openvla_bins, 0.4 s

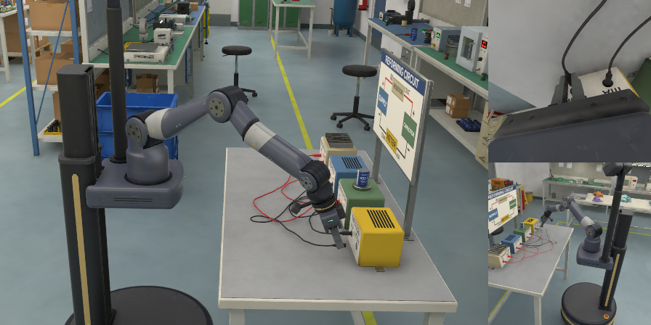R 272 230 1617, 36 87 34, -1 -36 93, 10. Base. Camera 853, 3 -93 -37

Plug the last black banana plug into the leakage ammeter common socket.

140 130 128 128 129 127 1 128 128 128
